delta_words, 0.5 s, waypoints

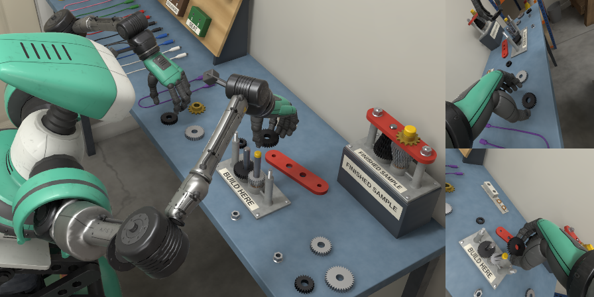R 102 836 965, 1 100 2, 60 -2 80, 42, tips 15 17 124, 21 75 125, 4 74 125, -12 68 122, -27 70 110. L -141 948 1213, 3 100 -2, -81 4 58, 56, tips 15 -11 124, 21 -82 126, 4 -82 125, -12 -83 122, -27 -85 109. Base. Camera 1001, 0 67 74, 100 -1 0

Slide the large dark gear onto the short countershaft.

R left 42 up 6 away 28 ccw 13 close 15t501514497i500491498m500495499r500500500l500500500 L right 0 open 1t500500500i500500500m500500500r500500500l500500500 B500500500
